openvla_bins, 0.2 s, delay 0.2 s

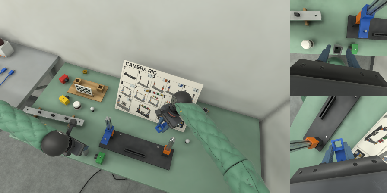R 83 155 952, -36 65 67, -54 -73 43, 31. L -294 220 855, 8 27 96, 89 41 -19, 50. Base. Camera 978, 8 -55 -83

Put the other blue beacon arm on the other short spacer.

129 126 121 130 113 103 46 128 128 128 128 128 128 115 128 128 128
